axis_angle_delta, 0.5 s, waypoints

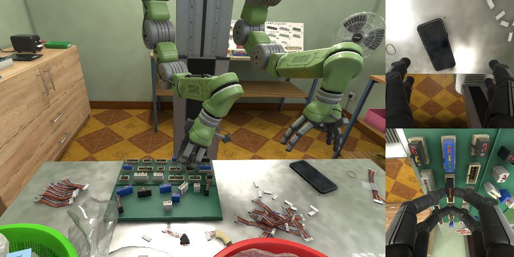R 472 -84 60, -1 -39 -92, 100 -1 0, 8, tips 18 -12 145, 18 12 145, -18 5 145, -18 -4 145. L 467 302 117, 0 0 -100, 0 -100 0, 126, tips 18 74 147, 18 -74 147, -18 -74 147, -18 74 147. Base. Camera 998 -104 490, -85 6 -51, 5 100 4

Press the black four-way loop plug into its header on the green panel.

right position: 0.0 -0.2 -2.1; rotation: 0.84 -0.29 -0.46 0.4; gripper: 0.0; thumb: 0.0 2.6 -1.5; index: 0.0 -3.7 -2.4; middle: 0.0 -3.6 -2.6; ring: 0.0 3.6 -2.7
left position: 0.0 0.0 0.0
base: 0.0 0.0 0.0
